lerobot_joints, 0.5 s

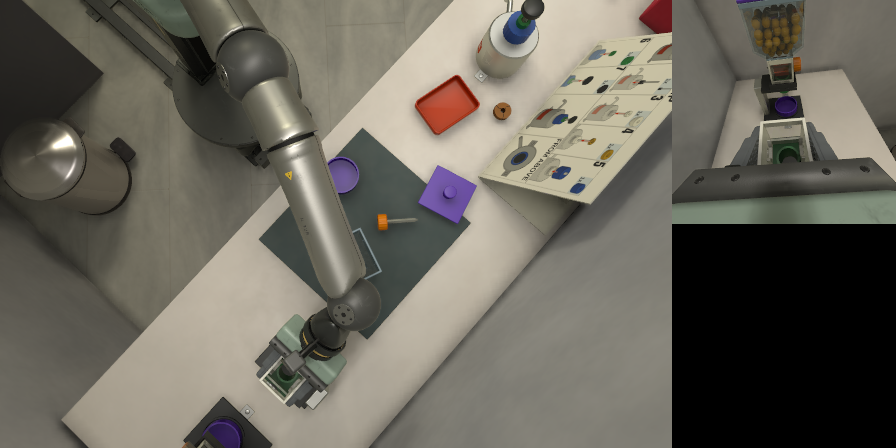R joints 16 73 -20 33 -38 60 -92, 725 -444 204, 1 -82 -57, -100 0 -2, 56. Torso joints 525. Camera 687 -253 1072, -8 8 -99, 74 67 -1
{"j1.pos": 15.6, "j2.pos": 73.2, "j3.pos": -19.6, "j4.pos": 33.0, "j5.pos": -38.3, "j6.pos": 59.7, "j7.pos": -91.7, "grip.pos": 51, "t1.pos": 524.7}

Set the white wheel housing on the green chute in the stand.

{"j1.pos": 15.7, "j2.pos": 74.4, "j3.pos": -19.8, "j4.pos": 32.7, "j5.pos": -38.4, "j6.pos": 59.2, "j7.pos": -90.9, "grip.pos": 42, "t1.pos": 524.7}
